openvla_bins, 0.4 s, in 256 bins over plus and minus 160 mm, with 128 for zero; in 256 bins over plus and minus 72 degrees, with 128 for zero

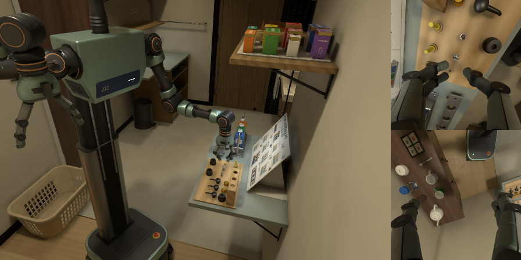R -367 -2 640, -3 86 51, 57 -40 72, 126, tips 0 -75 146, 12 74 147, -12 74 147. L 151 149 1333, 1 86 51, -100 2 -1, 25, tips 0 21 145, 12 -20 146, -12 -20 147. Base. Camera 882, 3 -86 -51

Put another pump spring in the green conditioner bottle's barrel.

128 128 128 128 128 128 255 128 128 128 128 128 128 128 128 128 126 140 126 128 130 129 50 128 128 128 128 128 128 128 128 128 128 128 128
